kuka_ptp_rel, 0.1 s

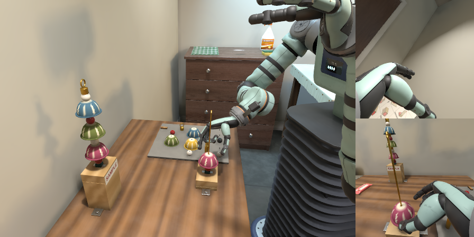R joints 44 16 -53 106 19 -95 149, 510 54 99, 40 61 -68, 84 -55 1, 37, tips 12 5 104, 13 73 106, 6 37 60. L joints 44 18 18 131 19 -81 105, 546 316 475, 94 -35 1, -33 -88 -34, 81, tips 13 10 103, 18 -89 104, 3 -90 105. Torso joints 234. Base. Camera 690 601 483, -13 -88 -45, -99 16 -1

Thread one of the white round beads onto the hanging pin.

R: PTP_REL {A1 -1.92, A2 2.68, A3 0.49, A4 4.75, A5 1.25, A6 -1.89, A7 0.31}
R: GRIP(21.1)
R: SET_thumb({thumb_x -0.2, thumb_y 2.1, thumb_z 0.0})
R: SET_index({index_x -0.2, index_y -2.7, index_z 0.0})
L: PTP_REL {A1 -0.05, A2 0.00, A3 -0.01, A4 -0.05, A5 -0.04, A6 0.10, A7 -0.01}
